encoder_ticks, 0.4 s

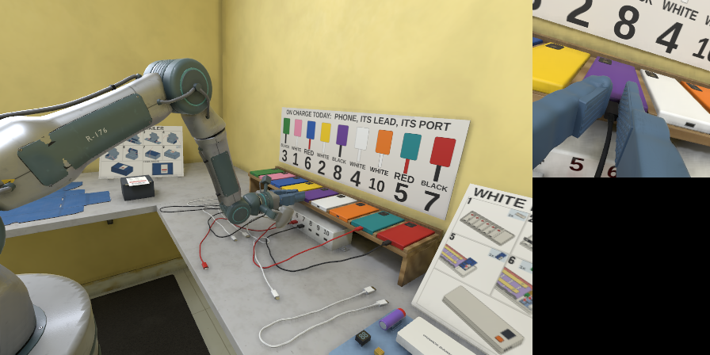R joints -45 59 98 -153 69 -10, 656 473 114, 94 34 -1, 34 -94 0, 11. Torso joints 143. Base. Camera 357 -332 426, 20 94 -28, 98 -20 4
1540,2715,3167,303,2832,1932,11,143,0,0,2048

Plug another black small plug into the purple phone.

1537,2706,3180,312,2838,1930,26,143,0,0,2048
